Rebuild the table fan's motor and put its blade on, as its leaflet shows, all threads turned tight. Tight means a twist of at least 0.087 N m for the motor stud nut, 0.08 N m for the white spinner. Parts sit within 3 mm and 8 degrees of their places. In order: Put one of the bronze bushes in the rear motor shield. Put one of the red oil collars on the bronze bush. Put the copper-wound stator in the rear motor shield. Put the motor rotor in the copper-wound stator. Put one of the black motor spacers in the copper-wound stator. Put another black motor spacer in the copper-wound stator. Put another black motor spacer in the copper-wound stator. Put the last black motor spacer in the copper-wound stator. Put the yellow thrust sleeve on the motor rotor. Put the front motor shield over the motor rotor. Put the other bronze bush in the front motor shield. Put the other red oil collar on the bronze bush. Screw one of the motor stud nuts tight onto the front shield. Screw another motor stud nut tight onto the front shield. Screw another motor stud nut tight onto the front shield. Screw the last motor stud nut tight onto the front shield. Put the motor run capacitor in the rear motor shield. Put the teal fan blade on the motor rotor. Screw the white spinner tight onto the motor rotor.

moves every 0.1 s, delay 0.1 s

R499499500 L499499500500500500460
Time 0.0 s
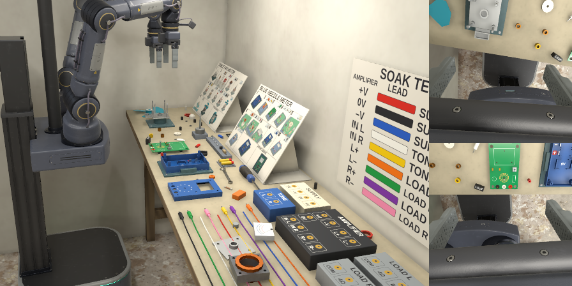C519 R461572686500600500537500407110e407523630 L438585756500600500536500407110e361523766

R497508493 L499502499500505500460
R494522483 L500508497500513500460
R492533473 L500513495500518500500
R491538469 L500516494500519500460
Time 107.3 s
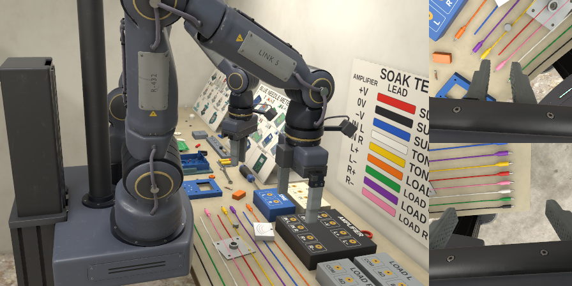C519 R542596440500600500528500404110e477499417 L521612533500600500441500419025e472502566

L498511488500501500511
L496524476
L495532468500502500500
L495534465500502500500
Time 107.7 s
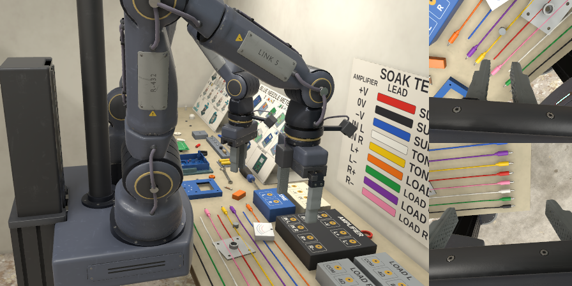C519 R542596440500600500528500404110e478499417 L520617528500600500440500420030e478503563

L495536463500502499500
L495536463500502499500
L495534466
L495532468499502500500
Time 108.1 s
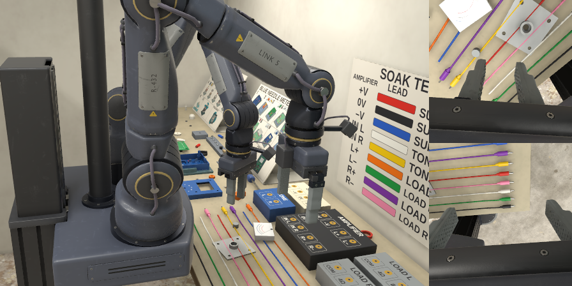C519 R542596440500600500528500404110e477499417 L519633512500600501438500422036e493510548

L496524475
L496516482500502500500
L498508491
L499503497
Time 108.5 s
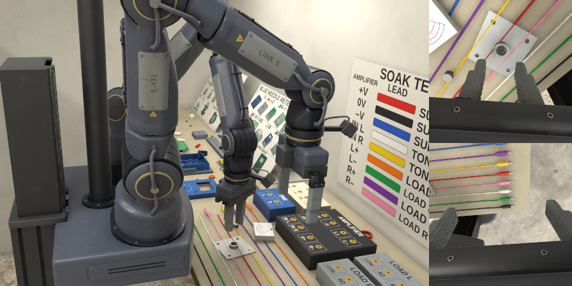C519 R542596440500600500528500404110e477498417 L518644501499600500436500423036e501517533

hold
hold
hold
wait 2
L498500502
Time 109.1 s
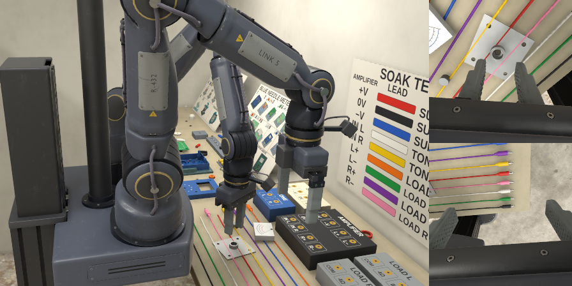C519 R542596440500600500528500404110e477499417 L518645500500600500436500424036e502517532

hold
hold
hold
L500509501
L501519502
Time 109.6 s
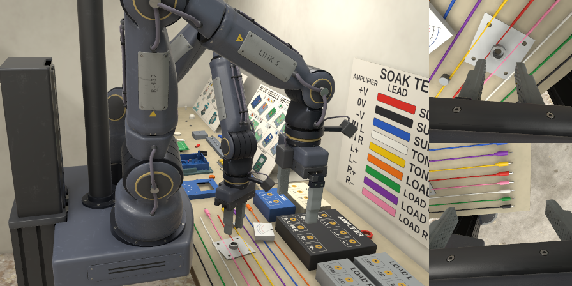C519 R542596440500600500528500404110e477499417 L518645500500600500436500424036e502517532

L501522502500500499500
L501518501
L499516501
L499514501
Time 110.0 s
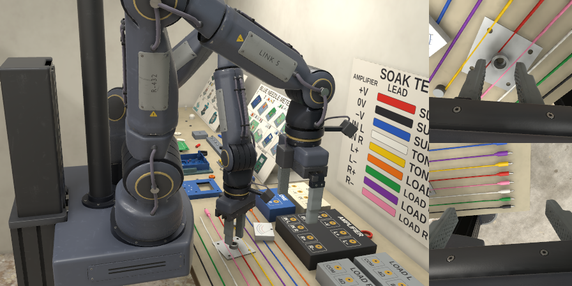C519 R542596440500600500528500404110e477499417 L518654501500600500436500424036e506523527

L499508501
hold
hold
L499499500500500500464
hold
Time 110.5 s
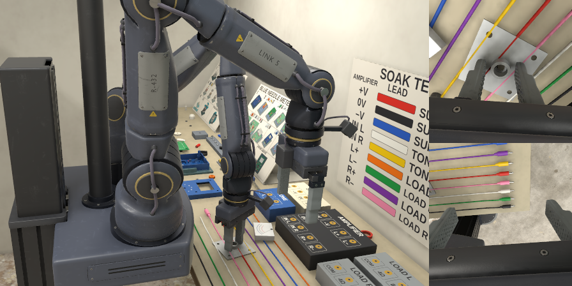C519 R542596440500600500528500404110e477498417 L518658501500600500436501424036e508525524

hold
hold
hold
hold
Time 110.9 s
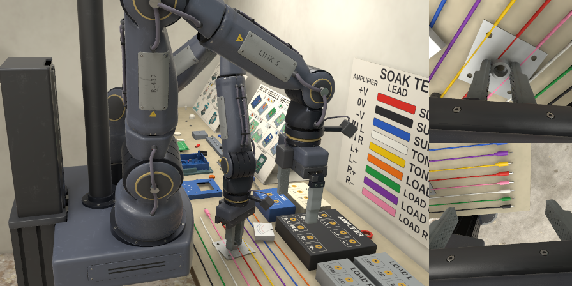C519 R542596440500600500528500404110e477499417 L518658501500600500436500424023e508525524

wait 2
R510506512500500498460 L499483501
R523514524501500497460 L500466503
R531519531501500497460 L502458510499497500500
R534520534501501496500 L505456517500493500500
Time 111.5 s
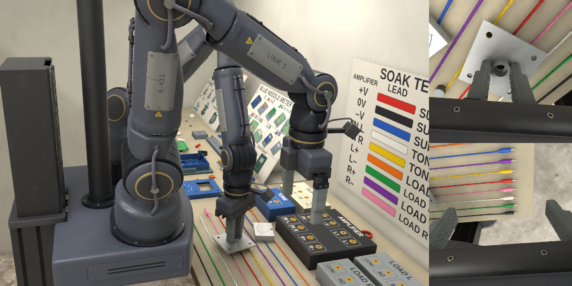C519 R547599445502600501528500404110e484499418 L518651501500600500436501423023e505520529

R535521535501501495500 L509462528500490500500
R535521535501500495460 L512469537500488500500
R535520534501500496465 L514476542500487500500
R535521535501500496500 L514477543500486500500
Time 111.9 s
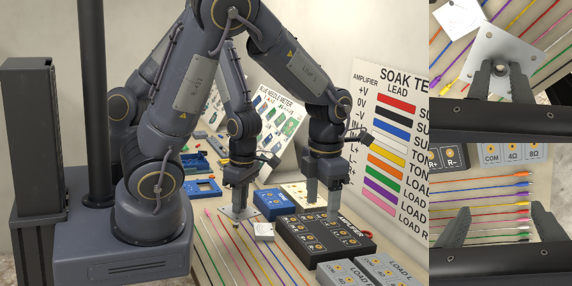C519 R562609460507600502527500404067e504502426 L522635512500600500447500415023e495511546

R535521535501500495500 L515478544500487500500
R535520534501500495500 L515478543500487500500
R535520533501500496500 L514478543501487500500
R535521534501501496500 L514477543501486500500
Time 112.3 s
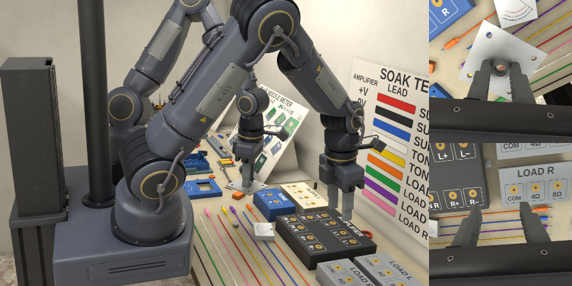C519 R577618475512599503527500404047e521510437 L529625531500600499465500406023e486507560

R536521534502501495500 L514478542500486500500
R536521534502500495500 L513480538500487500500
R535521533501500496500 L510484529500487500500
R534520533501500496500 L507489520501488500500
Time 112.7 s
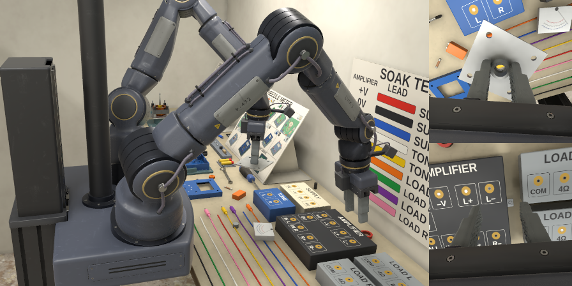C519 R593628491518598505526500403047e534521450 L535616550500600500485500401023e478505568

R535521533501500496500 L504493511501492500500
R534520532501501496500
R531518534501501495500
R524515534501500496500 L499500500
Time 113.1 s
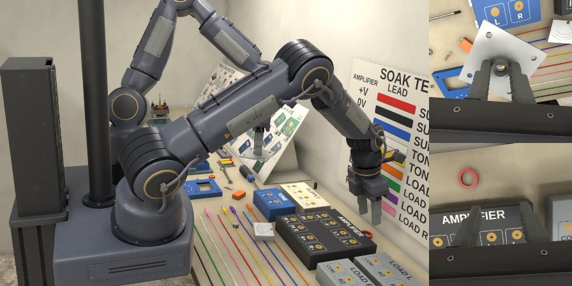C519 R608638506523597506526500403047e543536463 L537613556500600500497500400023e477505569

R512512528501500497500
R502509519
R498504509
R499501502
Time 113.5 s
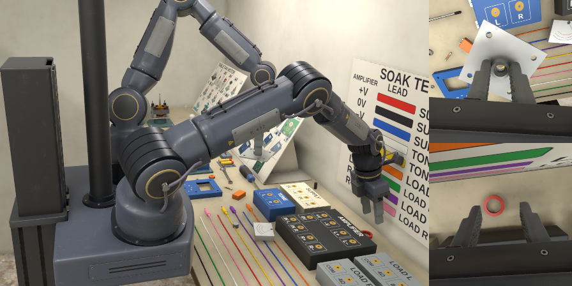C519 R614644518526596507525500403047e546546472 L537613556500600500497500400023e477505569

R499500499
hold
hold
hold
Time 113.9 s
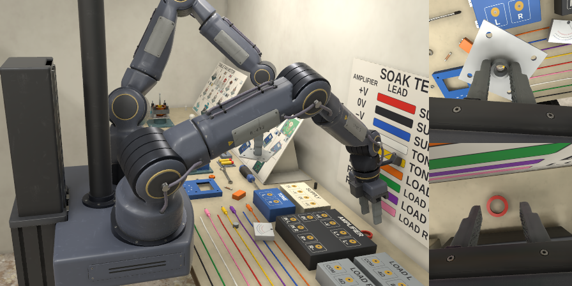C519 R613644519527596507525500403047e546546473 L537613556500600500497500400023e477505569

hold
L499499499
R499499499 L499499498
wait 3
R499510502
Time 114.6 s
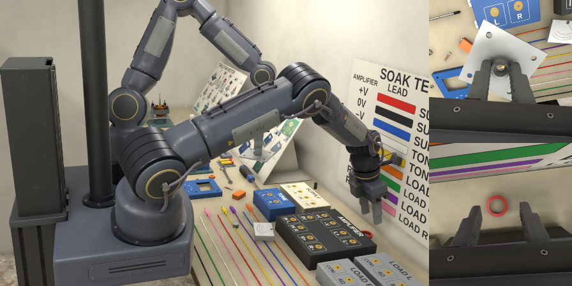C519 R613644519527596507525500403047e546546472 L537613555500600500497500400023e477505569

R499521505
R499524504
R499520502
R499518500
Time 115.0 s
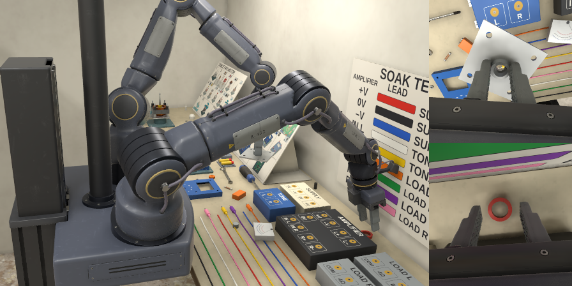C519 R613652520527596507525500403047e547551475 L537613555500600500497500400023e477505569

R499515500
R499509500
hold
hold
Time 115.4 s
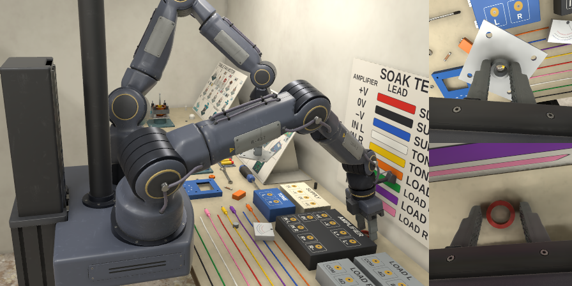C519 R613658521527596507525500403047e548556476 L537613555500600500497500400023e477505569

R499498499500500500460
R499499499500500500460
R499499500500500500460
R499499500500500500460
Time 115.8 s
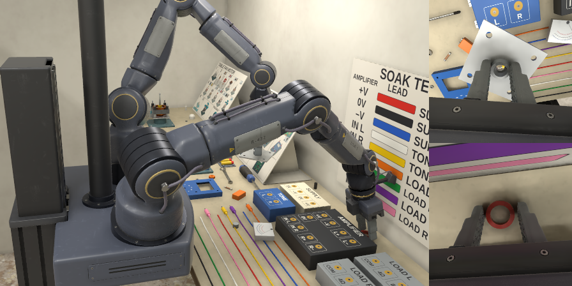C519 R613658521527596507525500403036e548556476 L537613555500600500497500400023e477505569

hold
hold
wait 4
R499482499
R498464498
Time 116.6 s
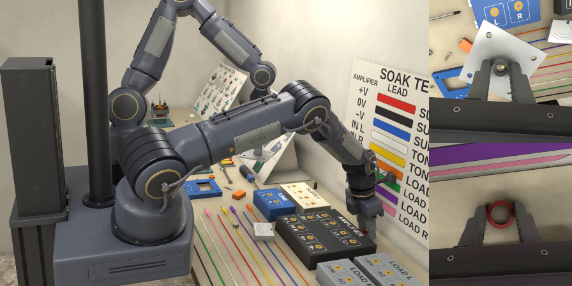C519 R613658521526596507525500403035e548556476 L537613555500600500497500400023e477505569

R496452496 L499499499
R491451491500499500500e491465483
R482458481500498501500
R473468470500498501500
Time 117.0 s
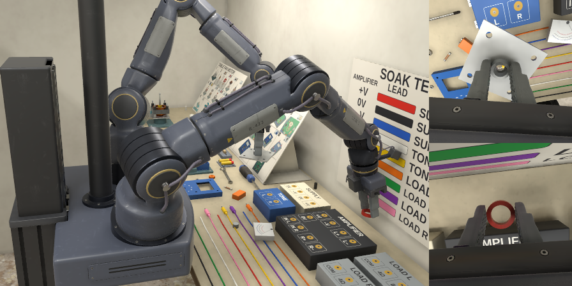C519 R611638518527596508526500404035e544542471 L537613555500600500497500400023e477505568

R467477464500498500500
R465483462500498500500 L499499500500500499500
R465484461500498500500
R464484461500498501500
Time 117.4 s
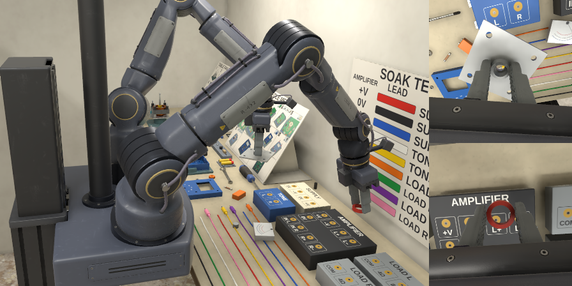C519 R597628502527596509529501404035e536524459 L537613555500600500497500400023e477505569

R464485461499498501500 L499499499
R465485460499498500500
R465484461500498500500
R466485463500498501500
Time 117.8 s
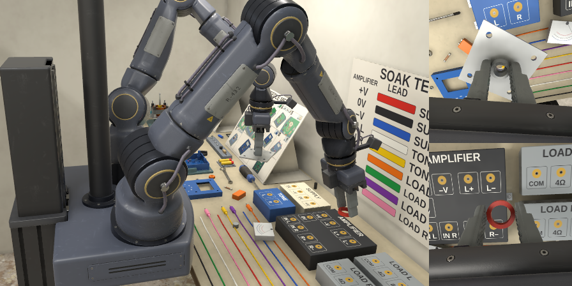C519 R582622485527596509532500405035e525512445 L537613555500600500497500400023e477505569

R466485463500498501500
R468486465500498500500
R475489473499498500500
R482492481499498501500
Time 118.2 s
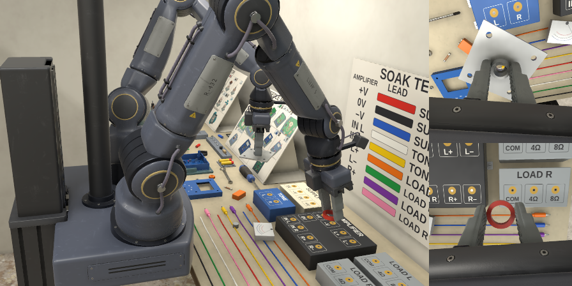C519 R569616469526596511535501406035e510504431 L537613555500600500497500400023e477505569

R490495490
R496498497500499500500
R499500500
hold
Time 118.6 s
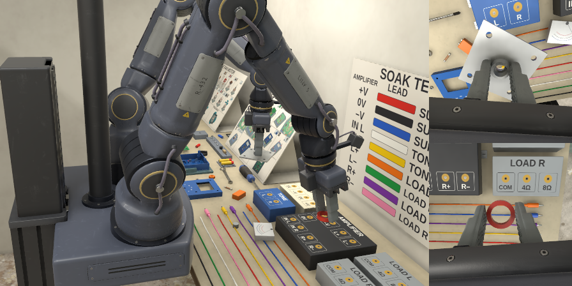C519 R565614465525596510537500407035e505502427 L537613555500600500497500400023e477505569

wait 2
B500501500
B500505500
B499510501
B498516501
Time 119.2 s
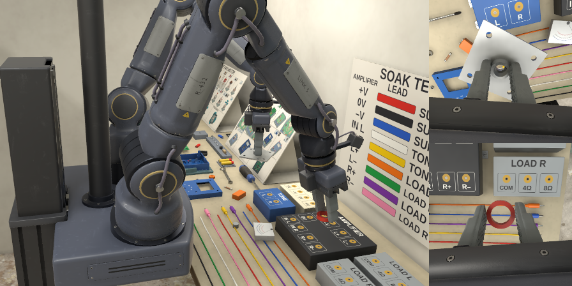C519 R565614466525596511537500407035e505502428 L537613556500600500497500400023e477505569

B498521501
B497527501
B496532502
B496536502
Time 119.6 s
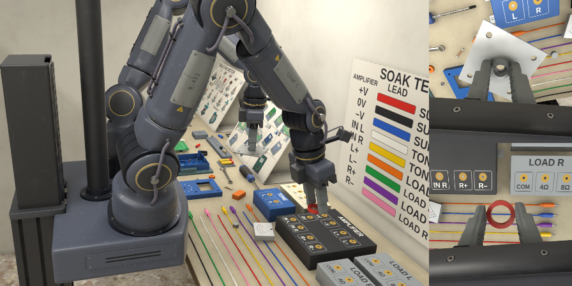C519 R562614476525596511538500407035e502502437 L532613566500600500497500400023e473505578

B496540502
B496545502
B495549502
B494552503
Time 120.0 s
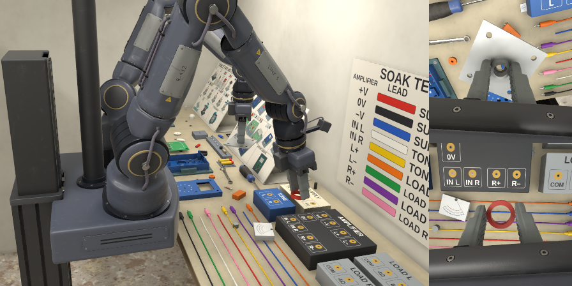C519 R555614494525596511538500408035e495502454 L525613584500600500498500400023e466505594

B493558503
B494559503
B494562503
B493566503
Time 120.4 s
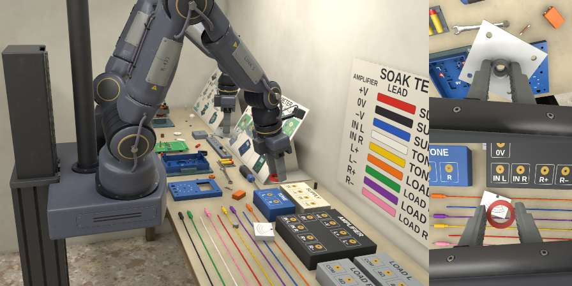C519 R545614519525596511539500408035e486502477 L514613608501600500499500400023e456505617

B493569504
B493569504
B492571504
B492574503
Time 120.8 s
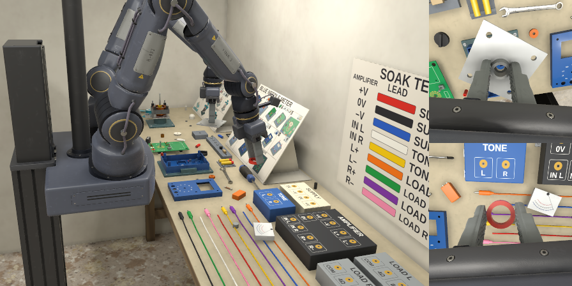C519 R533614548525596511540500408035e475502504 L502613637500600500500500400023e443505645

B492573504
B492572504
B492572504
B492573503
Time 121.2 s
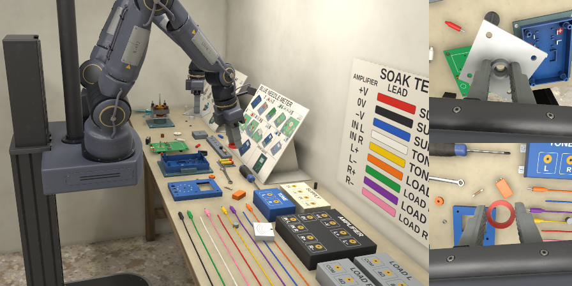C519 R520614579525596511541500409035e462502535 L487613667500600500501500400023e429505675

B492572503
B493570504
B493568504
B493566503
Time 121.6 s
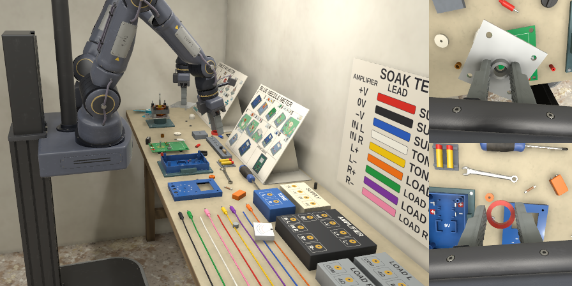C519 R507614609525596512542500409035e450502565 L473613698501600500502500400023e414505704

B493565503
B493563503
B494559503
B494556503
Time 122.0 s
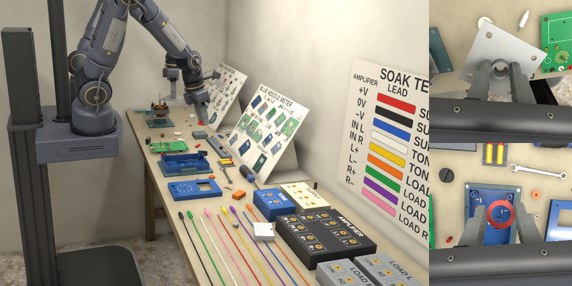C519 R495614636525596512543500410035e438502591 L460613724500600500503500400023e401505730

B495552503
B495548503
B495545502
B496538502
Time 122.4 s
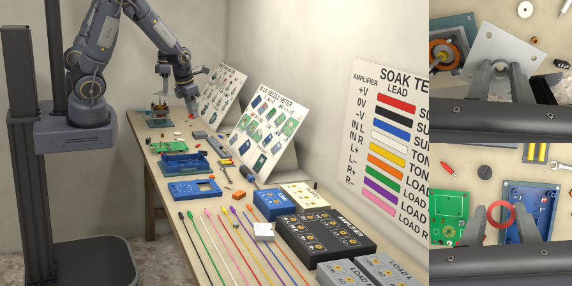C519 R485614657525596512544500410035e428502613 L450613745500600500504500400023e391505752

B496534502
B497529501
B498525501
B498520501
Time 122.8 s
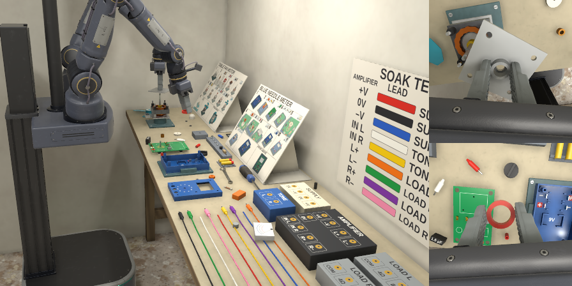C519 R479614670525596512544500410035e422502627 L443613758500600500504500400023e383505766

B498513501
B499508500
hold
hold
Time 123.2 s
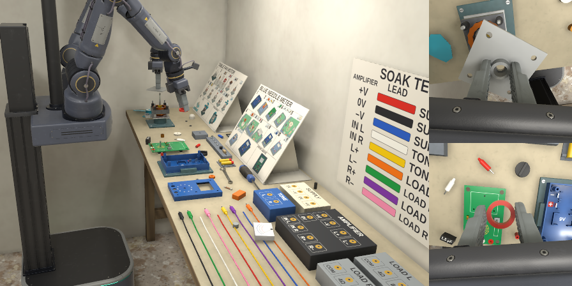C519 R476614676525596512544500410035e419502633 L441613763501600500504500400023e380505772

hold
hold
hold
L501500502500493500500
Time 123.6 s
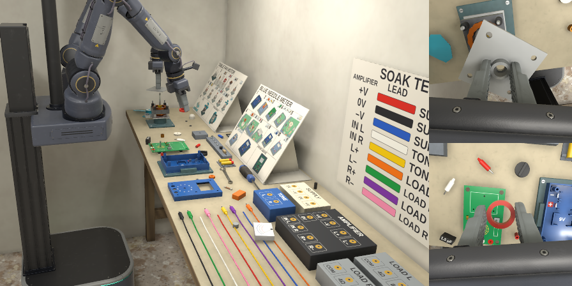C519 R476614675524596512544500410035e419502633 L441613763500600500504500400023e380505772

L503502504500486500500
L505503505500484500500
L506503506500484500500
L505503506500484500500
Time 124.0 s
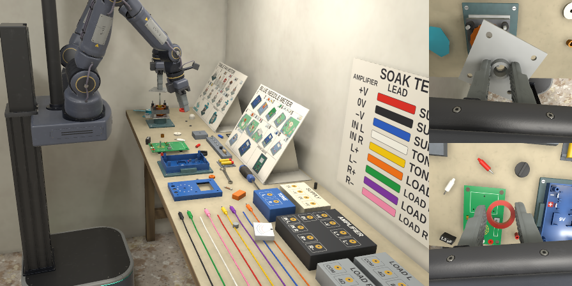C519 R476614675524596512544500410035e419502633 L443614765500600500524500403023e382505771

L505503506500484499500
L504503505500484499500
L503502504500484500500
L503501503500484500500
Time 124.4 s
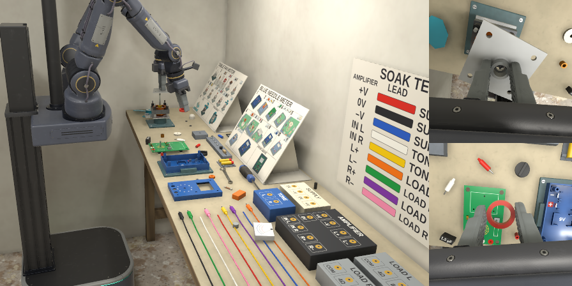C519 R476614675524596512544500410035e419502633 L445616767500600500547500412023e385506770

L502499503500485500500
L501500502500491500500
hold
hold
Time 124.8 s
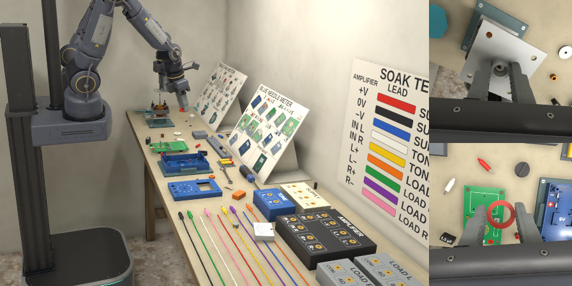C519 R476614675524596512544500410035e419502633 L446616768500600500561500421023e386507769

hold
L491502503500499500500
L484505507500498500500
L487508506
L494510502
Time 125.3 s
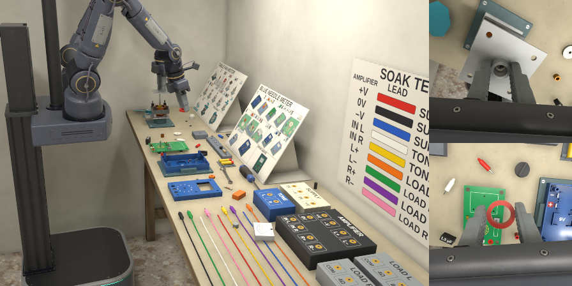C519 R476614675524596512544500410035e419502633 L443618770500600500562500422023e385506770

L498515500
L499517500501500499500
L498513500504500495500
L497507498506500492500
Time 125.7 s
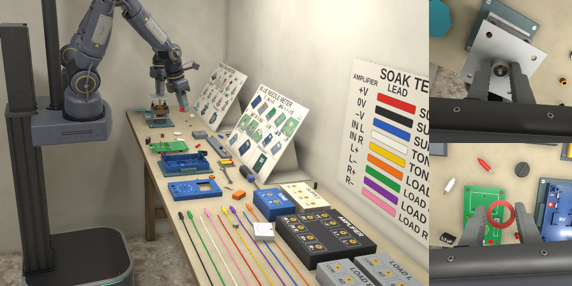C519 R477614675524596512544500410035e419502633 L442624770500600501563500422023e388508770

L498504498505500493500
L499503499503500496500
L499502500
L500501501
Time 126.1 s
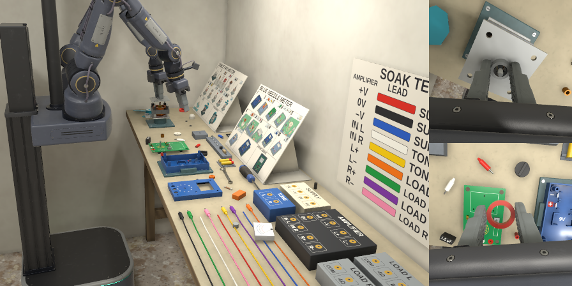C519 R476614675524596512544500410035e419502633 L441627770509599508563500422023e388506766

L500501501
L500501501
L500501501498500502500
L499502500497500503500
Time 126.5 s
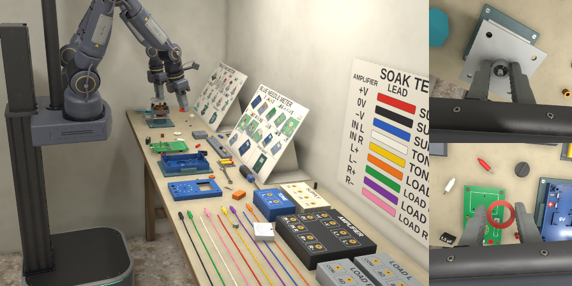C519 R476614675524596512544500410035e419502633 L442627770510599508563500422023e388507766

L498502500498500503500
L499500499499500501500
hold
L499499500
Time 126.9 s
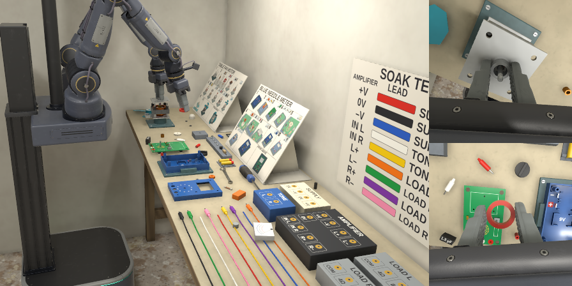C519 R477614675524596512544500410035e419502633 L442628770506600505563500422023e389508768

hold
hold
L499499501
hold
hold
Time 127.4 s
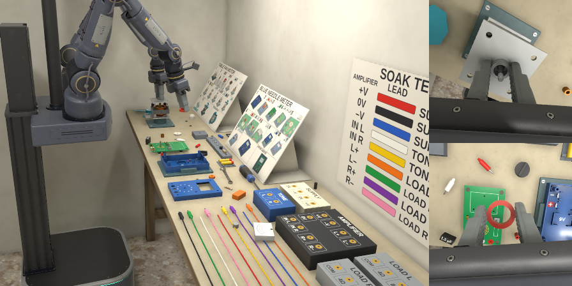C519 R476614675524596512544500410035e419502633 L442628770506600505563500422023e389508768

L499500500
hold
hold
L499500500497500504500
L499502499495500506500
